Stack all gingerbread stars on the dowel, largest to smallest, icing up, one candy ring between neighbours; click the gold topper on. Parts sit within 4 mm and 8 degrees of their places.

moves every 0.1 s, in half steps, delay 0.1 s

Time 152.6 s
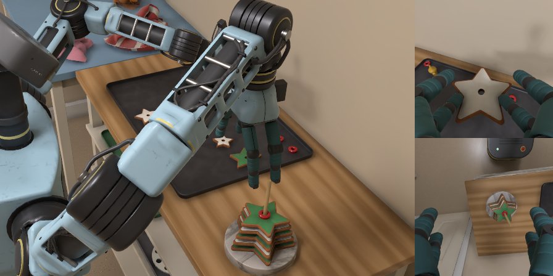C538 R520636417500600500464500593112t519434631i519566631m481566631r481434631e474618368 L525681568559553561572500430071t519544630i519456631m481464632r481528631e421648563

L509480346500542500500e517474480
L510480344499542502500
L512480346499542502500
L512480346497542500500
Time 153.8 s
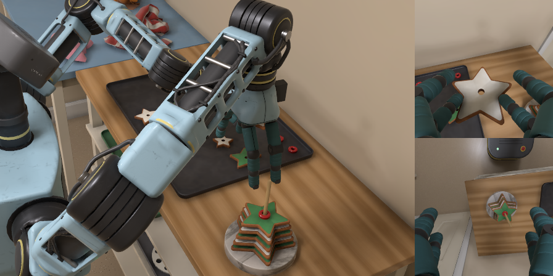C538 R520636417500600500464500593112t519434631i519566631m481566631r481434631e474618368 L531671496584553513514501401071t519544630i519456631m481463632r481528631e435637548

L509482346498538499500e550486435
L510484344498536499500e552492429
L512492346498534499500e554498425
L511500350498532499500e554502423
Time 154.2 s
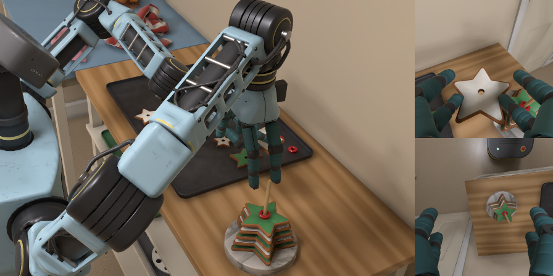C538 R520636417500600500464500593112t519434631i519566631m481566631r481434631e474618368 L533668471585553496495500400071t519544630i519456631m481463632r481528631e442634538

L509506369498526499500
L505508394498520499500
L502506431
L501504463
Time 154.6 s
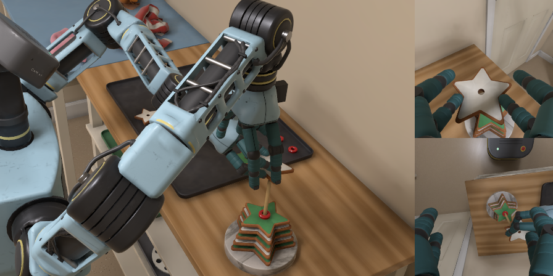C538 R520636417500600500464500593112t519434631i519566631m481566631r481434631e474618368 L535669451583553485482501402071t519544630i519456631m481463632r481528631e450634527

hold
hold
hold
hold
hold
